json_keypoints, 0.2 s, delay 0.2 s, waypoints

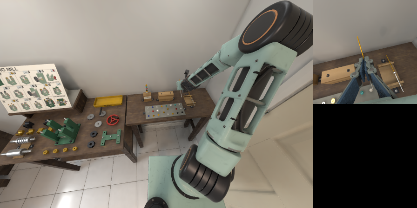R 626 -71 159, 70 -6 -71, 6 -99 14, 1. Base. Camera -5 134 732, 62 -1 -79, -2 -100 0
{"arm": {"points": [542.0, -63.7, 244.3, 625.1, -60.1, 157.2, 626.4, -81.0, 160.1]}, "base": [0.0, 0.0, 0.000]}

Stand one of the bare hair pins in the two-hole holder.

{"arm": {"points": [506.0, 14.3, 213.5, 621.1, 38.8, 188.1, 623.8, 19.0, 189.0]}, "base": [-0.1, -0.2, 0.000]}
